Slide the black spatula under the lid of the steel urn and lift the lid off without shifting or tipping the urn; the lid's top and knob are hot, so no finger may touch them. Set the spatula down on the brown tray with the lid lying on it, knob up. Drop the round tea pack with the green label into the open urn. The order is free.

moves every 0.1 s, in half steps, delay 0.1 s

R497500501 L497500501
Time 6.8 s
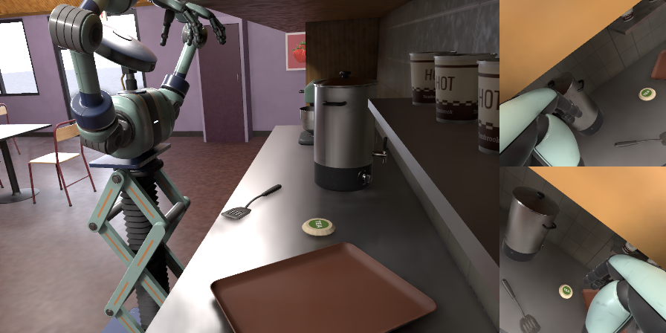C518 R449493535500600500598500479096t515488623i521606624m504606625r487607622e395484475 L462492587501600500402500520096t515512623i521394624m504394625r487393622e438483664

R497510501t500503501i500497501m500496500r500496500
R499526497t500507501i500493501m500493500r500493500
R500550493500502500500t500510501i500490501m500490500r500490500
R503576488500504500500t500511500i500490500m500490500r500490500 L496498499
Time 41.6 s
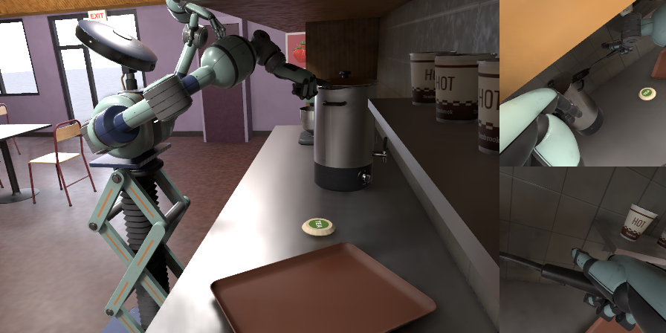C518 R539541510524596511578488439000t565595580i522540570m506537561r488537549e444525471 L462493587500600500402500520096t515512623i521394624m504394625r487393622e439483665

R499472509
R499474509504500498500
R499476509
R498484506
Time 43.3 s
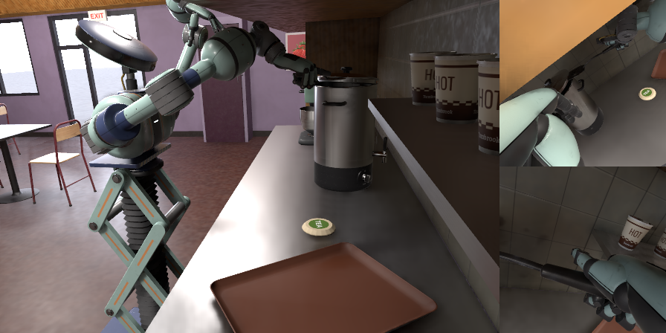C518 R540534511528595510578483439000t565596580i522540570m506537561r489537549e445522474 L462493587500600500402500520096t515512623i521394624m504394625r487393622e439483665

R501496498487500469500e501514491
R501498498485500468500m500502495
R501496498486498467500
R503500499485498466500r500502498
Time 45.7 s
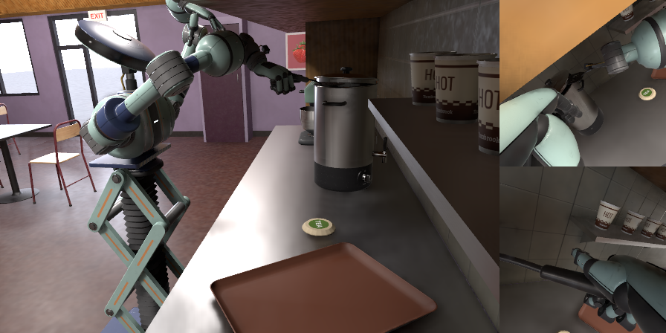C518 R529540526531595503559483421000t565596580i522540570m505536559r489537548e444512483 L462492587500600500402500520096t515512623i521394624m504394625r487393622e439484665

R563500460503466495500e511534481
R554498466502470494500
R541496475502474494500
R519496486
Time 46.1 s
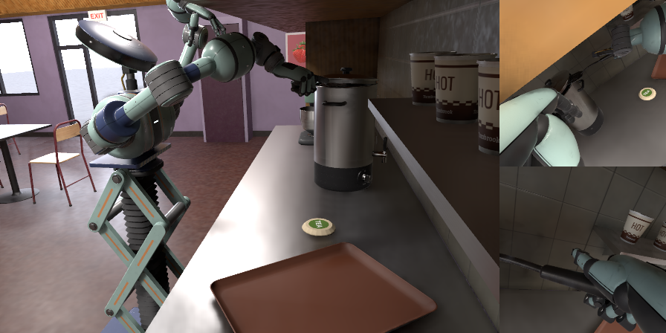C518 R542540518530595510575483436000t565596580i522540570m505536559r489537548e444517477 L463493587500600500402500520096t515512623i521394624m504394625r487393622e439484665

R503496495
hold
hold
hold
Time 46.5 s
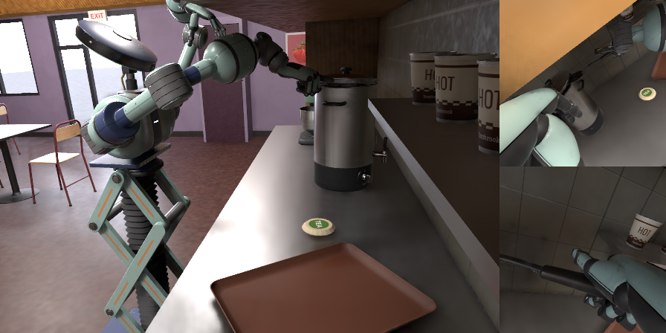C518 R544540516531595511577482439000t565596580i522540570m505536559r489537548e444519476 L462492587500600500402500520096t515512623i521394624m504394625r487393622e438484665

R494498501
hold
R494496501503498499500
R494496501
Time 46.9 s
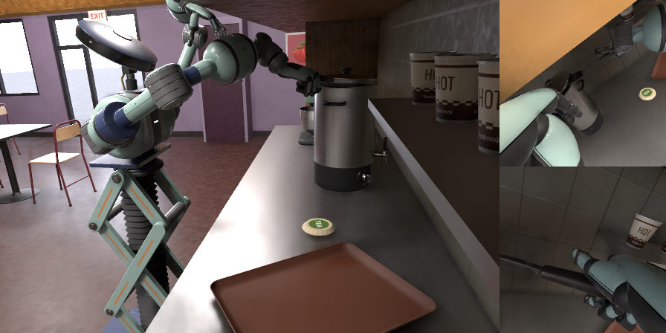C518 R544540516531595511577482439000t565596580i522540570m505536559r489537548e444519476 L463492587500600500402500520096t515512623i521394624m504394625r487393622e439484665

hold
hold
hold
hold
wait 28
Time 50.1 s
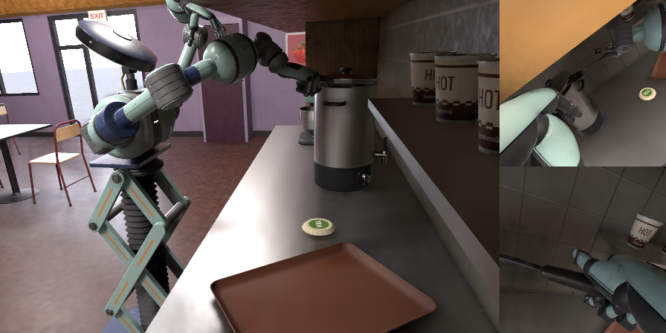C518 R544540516530595511578482440000t565596580i522540570m505536559r489537548e444519476 L462492587500600500402500520096t515512623i521394624m504394625r487393622e439484665

hold
hold
hold
hold
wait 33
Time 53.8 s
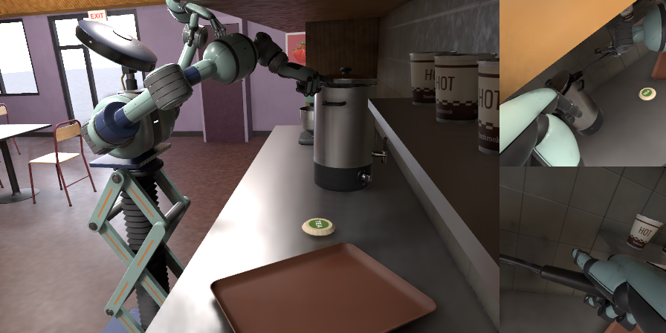C518 R544540516530595511578482440000t565596580i522540570m505536559r489537548e444519476 L462492587500600500402500520096t515512623i521394624m504394625r487393622e439484665

hold
hold
hold
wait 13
R503496514
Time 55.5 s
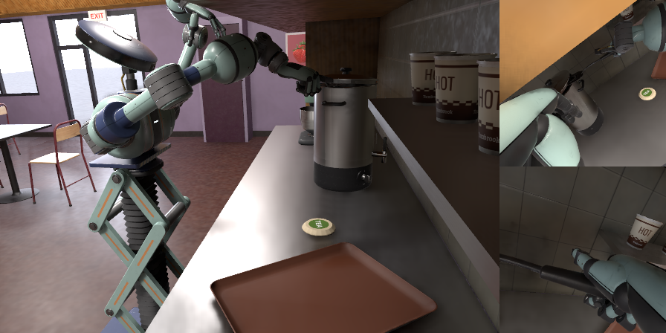C518 R544540516530595511578482440000t565596580i522540570m505536559r489537548e444519476 L462492587500600500402500520096t515512623i521394624m504394625r487393622e439484665

R509498526504502498500
R516498537502502497500
R521498541501502496500
R520498542501502496500
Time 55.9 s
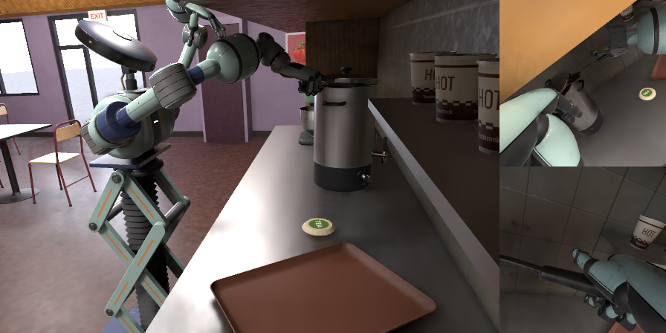C518 R546540521531594511577482439000t565596580i522540570m505536559r489537548e447519480 L462492587500600500402500520096t515512623i521394624m504394625r487393622e439484665

R518498541503504495500
R518498538
R517500536e529508553
R513500531
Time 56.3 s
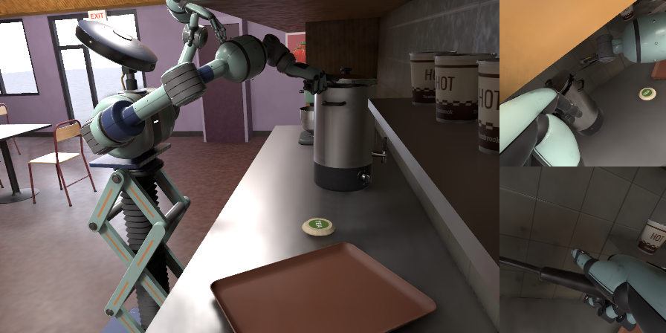C518 R552541529533594509576480438000t565596580i521539570m505536559r489537548e452519489 L462492587500600500402500520096t515512623i521394624m504394625r487393622e439484665

R508496524503500495500
R501498520t498501500
hold
Rt498501500
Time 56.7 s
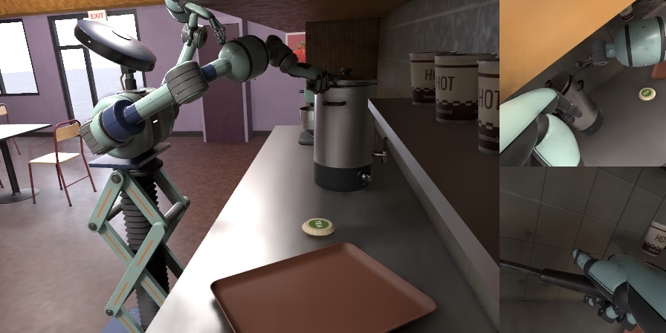C518 R554541532534594510575479438000t564596580i521539570m504536559r488537548e453518493 L462492586501600501402500520096t515512623i521394624m504394625r487393622e439483665

Rt498501499
hold
R500500517t498501499
R504500522t496501499
